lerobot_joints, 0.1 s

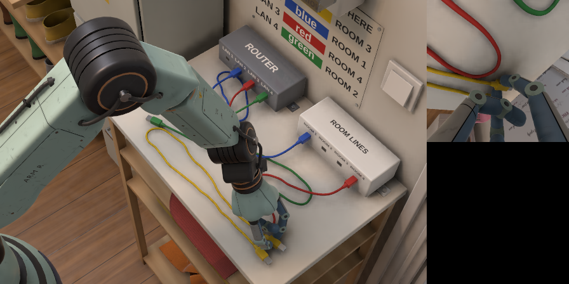R joints -1 36 110 -57 28 118, 495 -89 15, 17 -39 -90, 38 -82 43, 21, tips 0 28 102, 13 5 148, -13 5 148. Torso joints 291. Base. Camera 156 -559 1149, 24 53 -82, 91 -42 0
{"j1.pos": -1.2, "j2.pos": 36.4, "j3.pos": 110.1, "j4.pos": -56.8, "j5.pos": 28.3, "j6.pos": 117.9, "grip.pos": 15, "thumb_x.pos": 0.0, "thumb_y.pos": 28.0, "thumb_z.pos": 102.1, "index_x.pos": 13.1, "index_y.pos": 5.1, "index_z.pos": 147.5, "middle_x.pos": -13.0, "middle_y.pos": 5.3, "middle_z.pos": 147.8, "t1.pos": 290.5, "forward.pos": 0.0, "left.pos": 0.0, "turn_left.pos": 0.0}

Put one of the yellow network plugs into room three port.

{"j1.pos": -1.3, "j2.pos": 34.9, "j3.pos": 110.3, "j4.pos": -55.1, "j5.pos": 28.9, "j6.pos": 115.6, "grip.pos": 4, "thumb_x.pos": 0.0, "thumb_y.pos": 27.9, "thumb_z.pos": 101.7, "index_x.pos": 2.6, "index_y.pos": 1.9, "index_z.pos": 142.4, "middle_x.pos": -2.4, "middle_y.pos": 3.3, "middle_z.pos": 143.3, "t1.pos": 290.4, "forward.pos": 0.0, "left.pos": 0.0, "turn_left.pos": 0.0}
